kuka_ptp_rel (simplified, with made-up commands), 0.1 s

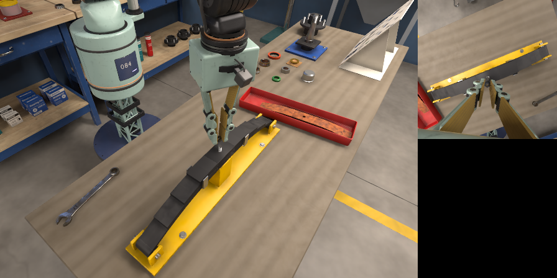R joints 17 45 80 0 55 -168, 893 -271 179, 0 0 -100, -49 -87 0, 16. Torso joints 147. Camera 1173 -673 645, -43 56 -71, 78 62 2

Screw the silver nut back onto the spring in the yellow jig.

PTP_REL {A1 0.12, A2 0.77, A3 -1.30, A4 0.00, A5 0.58, A6 -0.12}
GRIP(0.2)
